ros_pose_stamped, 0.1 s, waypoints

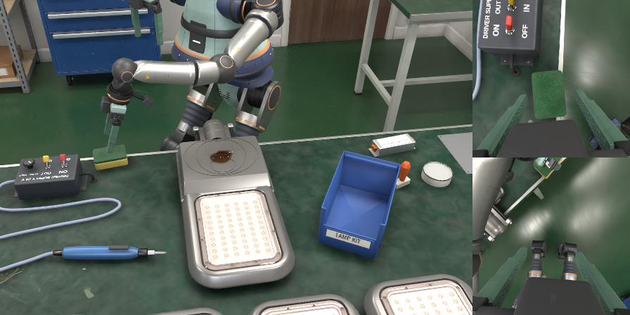R 408 49 302, 0 0 -100, 0 -100 0, 80. L 641 82 77, 26 -21 -94, -60 -80 1, 80. Camera 1334 1061 939, -62 -46 -63, -60 80 0
right_pose: {position: {x: 0.4078, y: 0.0489, z: 0.3018}, orientation: {x: 1.000, y: 0.000, z: 0.000, w: 0.000}}
right_gripper: {position: 0.0800}
left_pose: {position: {x: 0.6412, y: 0.0821, z: 0.0768}, orientation: {x: 0.934, y: -0.313, z: 0.160, w: 0.057}}
left_gripper: {position: 0.0800}

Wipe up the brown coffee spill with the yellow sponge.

right_pose: {position: {x: 0.4077, y: 0.0491, z: 0.3019}, orientation: {x: 1.000, y: 0.000, z: 0.000, w: 0.000}}
left_pose: {position: {x: 0.6423, y: 0.0824, z: 0.0714}, orientation: {x: 0.934, y: -0.311, z: 0.163, w: 0.058}}
